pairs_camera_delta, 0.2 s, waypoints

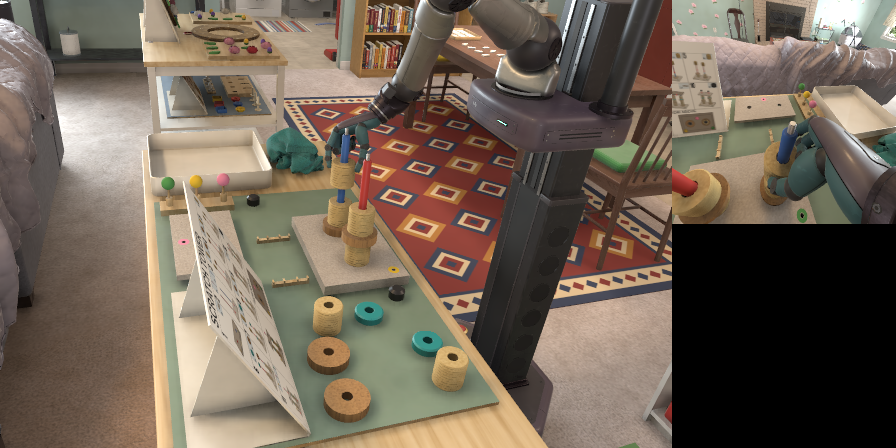R 17 -140 1321, -18 98 5, -97 -18 17, 34, tips 15 13 124, 15 79 125, 6 45 63, -10 42 56, -22 41 51. Base. Camera 773, 8 -86 -51

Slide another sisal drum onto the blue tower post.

position x=-2 y=+30 z=+19 rotation rx=+0.0 ry=+0.1 rz=+0.1 grip=-15 thumb thumb_x=+2 thumb_y=+14 thumb_z=-1 index index_x=+1 index_y=-13 index_z=-1 middle middle_x=+0 middle_y=+0 middle_z=+1 ring ring_x=+0 ring_y=+0 ring_z=+1 little little_x=+0 little_y=+0 little_z=+0 | base forward=+0 left=+0 turn_left=+0.0
